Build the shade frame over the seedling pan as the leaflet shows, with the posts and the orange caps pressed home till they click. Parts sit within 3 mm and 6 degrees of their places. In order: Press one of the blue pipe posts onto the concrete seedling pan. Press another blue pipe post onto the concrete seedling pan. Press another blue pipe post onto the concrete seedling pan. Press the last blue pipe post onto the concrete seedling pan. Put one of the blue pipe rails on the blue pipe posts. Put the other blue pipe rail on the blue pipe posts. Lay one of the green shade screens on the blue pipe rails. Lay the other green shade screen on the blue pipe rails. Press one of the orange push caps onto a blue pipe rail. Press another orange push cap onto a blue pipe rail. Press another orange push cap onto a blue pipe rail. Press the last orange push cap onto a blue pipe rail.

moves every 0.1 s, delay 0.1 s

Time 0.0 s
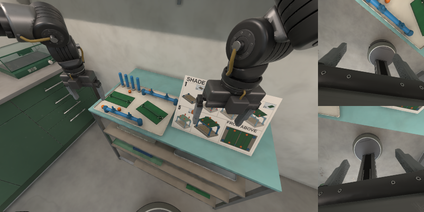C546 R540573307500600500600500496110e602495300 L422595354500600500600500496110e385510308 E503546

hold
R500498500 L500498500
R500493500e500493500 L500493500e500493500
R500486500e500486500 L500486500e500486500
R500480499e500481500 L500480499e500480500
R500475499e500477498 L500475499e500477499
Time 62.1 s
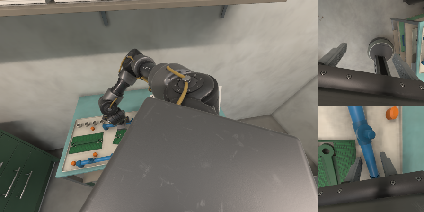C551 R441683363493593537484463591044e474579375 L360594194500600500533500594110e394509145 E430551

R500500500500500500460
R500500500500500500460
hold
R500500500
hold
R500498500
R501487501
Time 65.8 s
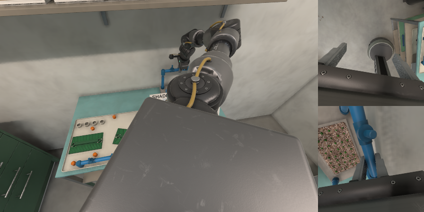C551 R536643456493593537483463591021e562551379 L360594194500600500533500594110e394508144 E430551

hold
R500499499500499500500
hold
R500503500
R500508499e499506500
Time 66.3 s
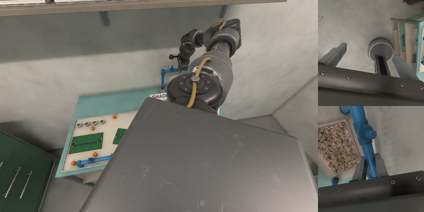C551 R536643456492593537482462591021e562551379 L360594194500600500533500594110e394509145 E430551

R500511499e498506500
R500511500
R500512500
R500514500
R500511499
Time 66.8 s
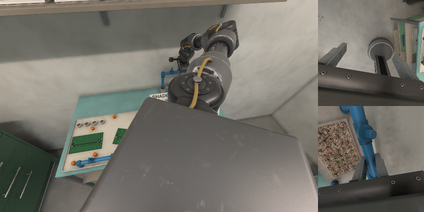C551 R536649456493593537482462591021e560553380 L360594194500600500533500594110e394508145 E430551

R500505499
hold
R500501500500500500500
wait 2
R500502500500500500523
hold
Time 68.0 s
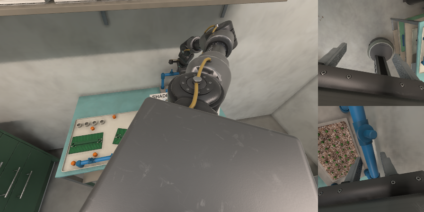C551 R536652456492592537482462591044e559554380 L360594194500600500533500594110e394508144 E430551

R500480500
R497471497
R492466492
R482469483499500500500
R471478473498500499500
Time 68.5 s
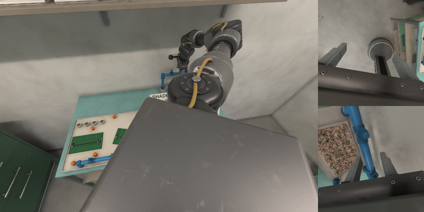C551 R534641455492592537482462591044e564551378 L360594194500600500533500594110e394508145 E430551

R462489466497500499500
R457498463496500499500e495502502
R455504462496500500500e490505506
R455508463496500500500
R456510463496500499500
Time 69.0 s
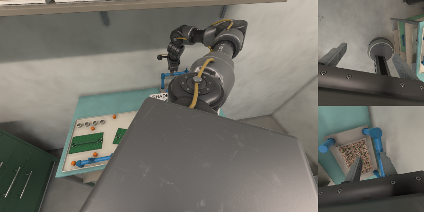C551 R515636437493594533482466592044e565551378 L360594194500600500533500594110e394508145 E430551

R456510463496500499500
R456511464496500499500
R455511464496499500500
R454511465496499500500
R455511465496500499500
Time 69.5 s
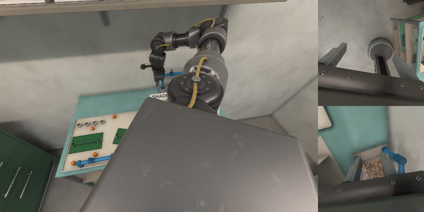C551 R492641418494596527481472594044e550552385 L360594194500600500533500594110e394508145 E430551

R454511465496500499500
R454511465496500499500e452503511
R455510465497500500500e450502507
R455508465497500500500
R457508463496500499500
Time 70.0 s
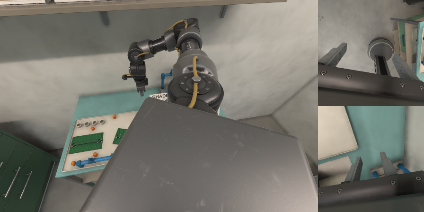C551 R467647399496598521481479596044e525554390 L360594194500600500533500594110e394508145 E430551

R458508462496500499500
R459508460496500500500
R462507458497500500500
R464505455497500499500
R466504453496500499500e452504487
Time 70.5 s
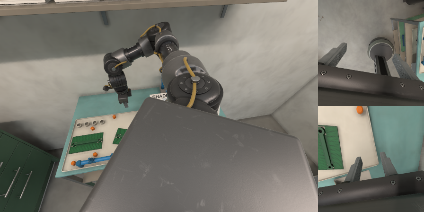C551 R445651378497599515481485597044e498558388 L360594194500600500533500594110e394508145 E430551

R470503451496500499500e453497485
R473502448496500500500e455496483
R478500447497499500500e457495481
R481500445497499500500e457495478
R484500445496500499500e461500477
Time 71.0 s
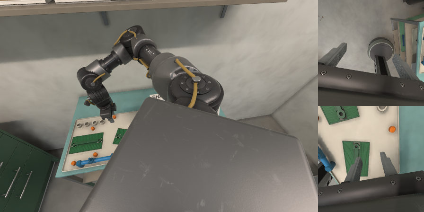C551 R430653351498600508481491598044e473558379 L360594194500600500533500594110e394509145 E430551

R488501444496500499500e464506475
R490503444496500499500e465507473
R492506443496500500500
R494511446497500500500
R496519451498500500500
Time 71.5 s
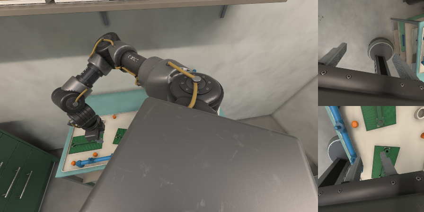C551 R424655321499600502481498598044e454560365 L360594194500600500533500594110e394509145 E430551

R498524464
R500525480499500500500
R500519492
R500509498
hold
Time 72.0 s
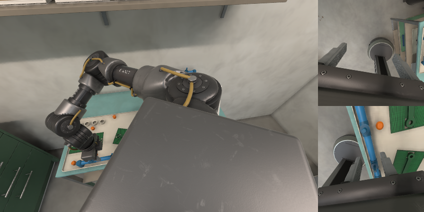C551 R423666305500600500481500598044e445571354 L360594194500600500533500594110e394509145 E430551

hold
hold
R500512500
R500524501e501514496
R501531501500499500500e501518494
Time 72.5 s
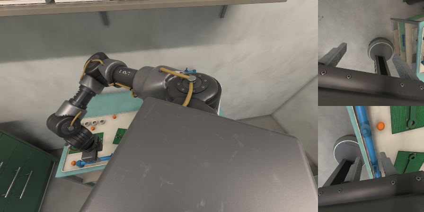C551 R423668304500600500481500598044e445572354 L360594194500600500533500594110e394509145 E430551

R500531501e502519494
R501526500
R500519500
R500509500
hold
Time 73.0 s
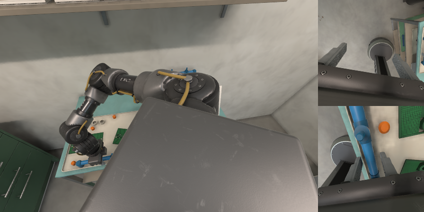C551 R423682304500600500480500598044e446581351 L360594194500600500533500594110e394508145 E430551

R500500500
R500500500500500500460
R500500500500500500460
R500499500500500500460
R500499500500500500469
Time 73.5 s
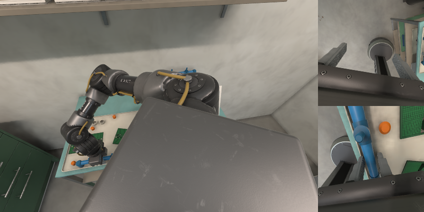C551 R423683304500600500480500598024e447582351 L360594194500600500533500594110e394508145 E430551

hold
R500500500
R500498500
R501488501
R502477503
R508471512
R515471524
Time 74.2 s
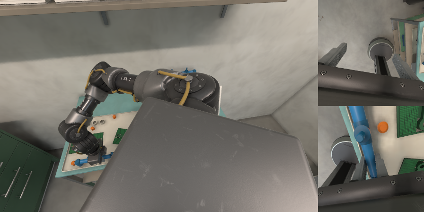C551 R423678305500600500480500598021e447578352 L360594194500600500533500594110e394508145 E430551

R521477535e524477533
R525484543
R526491547
R526495549
R525497549
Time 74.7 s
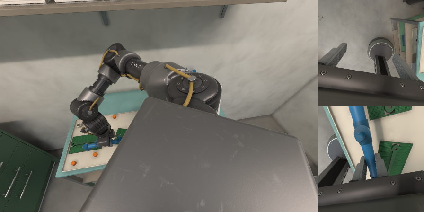C551 R434667324500600500480500598021e461569370 L360594194500600500533500594110e394508145 E430551

R524498549e545489527
R522499550e543489522
R521500551e544492519
R519500552e540492515
R517499552500501500500e537492512
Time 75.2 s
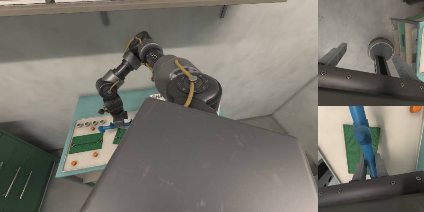C551 R446667351500600500480500598021e485564384 L360594194500600500533500594110e394509145 E430551

R514498553e532492509
R513497553e528491507
R512496553
R511494553
R512492553
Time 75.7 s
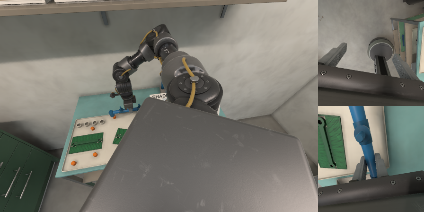C551 R453666379500600499480501598021e501560389 L360594194500600500533500594110e394508145 E430551

R515491552
R520489550
R526487546
R533486539
R540485532
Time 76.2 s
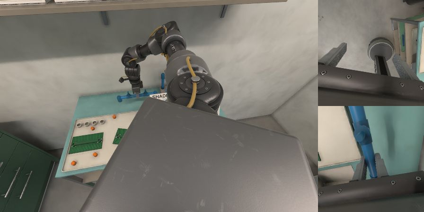C551 R463661407500600499480501598021e511557390 L360594194500600500533500594110e394508144 E430551

R547485523
R550485516
R552486511
R552486507
R553487504
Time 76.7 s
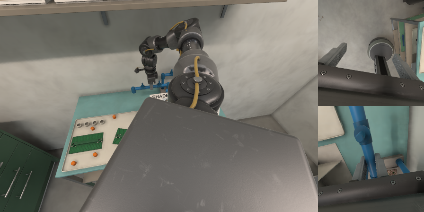C551 R487653419500600500480500598021e532554389 L360594194500600500533500594110e394508145 E430551

R554488502
R554488500e544502484
R554489499
R554491497
R554491496e536489482
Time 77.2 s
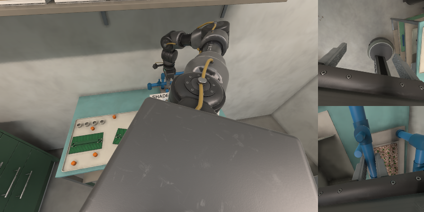C551 R516647421499600500480500598021e556554382 L360594194500600500533500594110e394509145 E430551

R549491496
R544493496
R533497496e517489489 Le500500501
R522501498
R511501499
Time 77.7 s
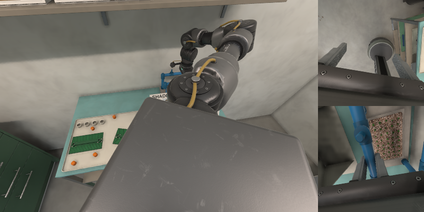C551 R540643419499600500481500598021e572549373 L360594194500600500533500594110e393509145 E430551

hold
hold
hold
R499506499
R499511499500501500500
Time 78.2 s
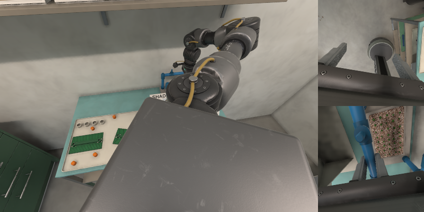C551 R543643419500600500480500598021e573548372 L360594194500600500533500594110e394508145 E430551

R500512499
R500512500
R500513500
R500513500
R499509500
